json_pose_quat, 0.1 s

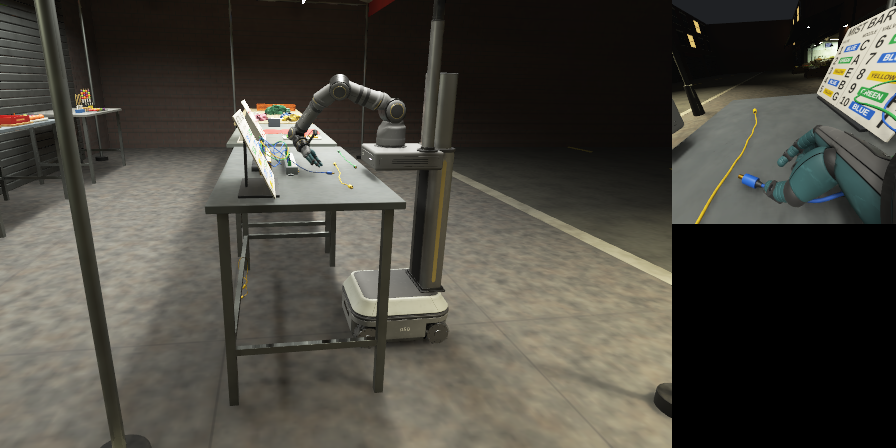R 391 34 861, -68 30 -67, 41 91 0, 12, tips 13 22 104, 13 57 105, 5 36 62. Base. Camera 621 1943 1203, -15 -94 -31, -99 15 2
{"arm": {"position": [0.391, 0.034, 0.861], "rotation": [0.400, -0.190, -0.893, -0.085], "gripper": 0.012, "thumb": [0.013, 0.022, 0.104], "index": [0.013, 0.057, 0.105], "middle": [0.005, 0.036, 0.062]}, "base": [0.000, 0.000, 0.000]}

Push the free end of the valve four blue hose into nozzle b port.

{"arm": {"position": [0.388, 0.036, 0.859], "rotation": [0.399, -0.194, -0.892, -0.083], "middle": [0.005, 0.036, 0.061]}}
